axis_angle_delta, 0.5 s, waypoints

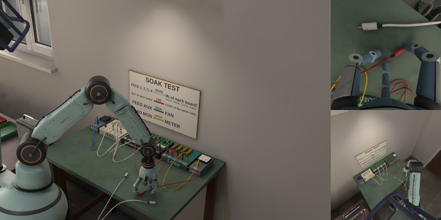R 325 -348 19, 1 -1 -100, 6 100 -1, 47, tips 0 -21 147, 47 27 147, -16 9 147. Base. Camera -738 -1161 1131, 74 51 -45, 58 -81 3

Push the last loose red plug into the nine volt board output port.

position: 0.0 0.0 0.0; rotation: -0.59 -0.81 -0.05 0.1; gripper: 3.1; thumb: 0.0 1.3 -0.1; index: -0.2 -0.1 -0.1; middle: 0.9 -0.6 -0.1
base: 0.0 0.0 0.0
